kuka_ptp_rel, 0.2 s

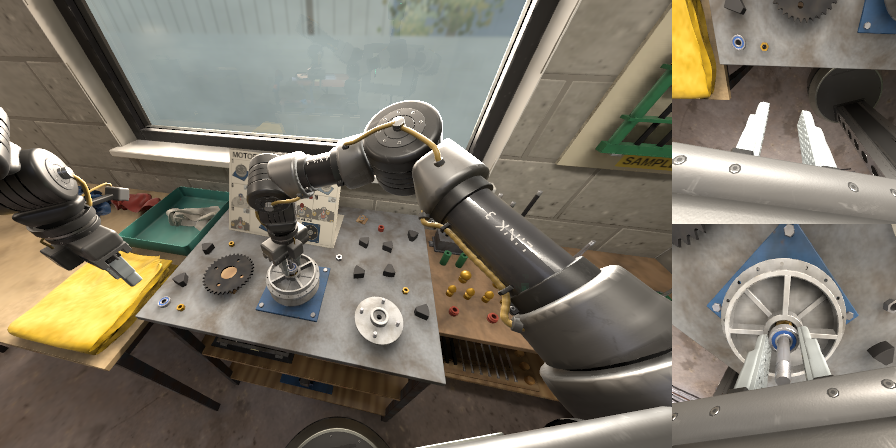R joints 104 -14 -116 74 -65 21 135, 519 66 113, 0 0 -100, 69 -72 0, 31. L joints 135 50 -126 123 -76 23 127, 430 361 250, 0 0 -100, -49 -87 0, 33. Torso joints 763. Base. Head -7 43. Camera 133 -10 615, 73 -9 -68, -12 -99 0

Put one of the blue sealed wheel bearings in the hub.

R: PTP_REL {A1 0.31, A2 -0.43, A3 -1.60, A4 0.10, A5 1.74, A6 0.65, A7 0.75}
R: GRIP(1.0)
L: PTP_REL {A1 0.08, A2 0.01, A3 0.01, A4 -0.05, A5 -0.06, A6 0.09, A7 -0.07}
